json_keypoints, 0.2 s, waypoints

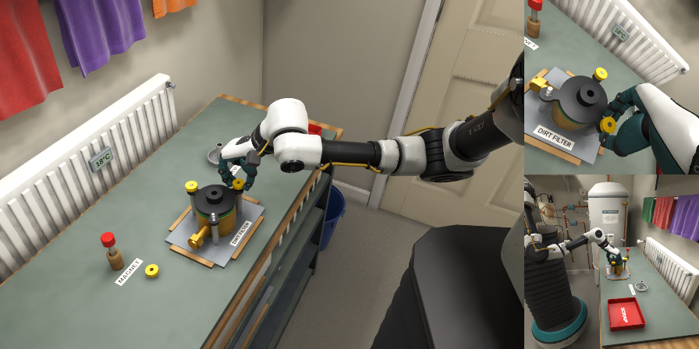R 420 -421 129, 0 0 -100, 91 -41 0, 24, tips 16 27 124, 23 65 125, 7 66 125, -10 40 66, -21 39 59. Base. Camera 336 234 756, 3 -74 -67, -100 -6 2
{"arm": {"points": [420.1, -420.5, 249.3, 400.1, -411.7, 129.3, 439.9, -429.8, 129.3], "thumb": [15.5, 26.7, 124.3], "index": [23.4, 65.4, 125.5], "middle": [6.8, 65.5, 125.4], "ring": [-9.7, 40.4, 65.7], "little": [-21.3, 38.6, 59.3]}, "base": [0.0, 0.0, 0.000]}

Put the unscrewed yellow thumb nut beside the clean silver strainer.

{"arm": {"points": [420.1, -420.6, 249.3, 401.1, -413.6, 129.3, 439.0, -427.8, 129.3], "thumb": [15.5, 27.7, 124.3], "index": [23.4, 64.4, 125.5], "middle": [6.8, 64.5, 125.4], "ring": [-9.8, 39.5, 64.7], "little": [-21.1, 38.5, 59.0]}}
